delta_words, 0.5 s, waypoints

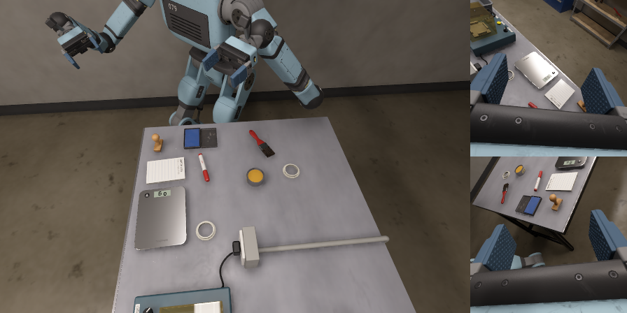R -551 525 860, 64 37 -68, -77 26 -58, 94. L -34 404 591, -65 24 -72, -75 -3 66, 94. Camera 837, 1 80 60, 100 -1 0

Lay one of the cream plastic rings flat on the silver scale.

R up 45 L up 46
